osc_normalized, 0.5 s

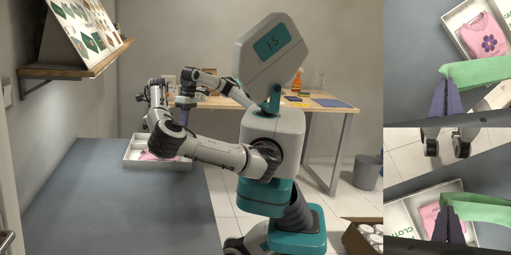R 417 -101 137, 3 18 -98, 13 98 18, 3. L 442 103 137, 5 -18 -98, -15 -97 17, 4. Base. Camera 8 1156 632, 27 -91 -33, -95 -30 5

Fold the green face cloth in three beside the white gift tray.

[-0.002, -0.006, 0.000, -0.009, 0.003, 0.002, 0.94, 0.002, -0.002, -0.002, 0.000, 0.000, 0.000, 0.94, 0.000, 0.000, -0.460]
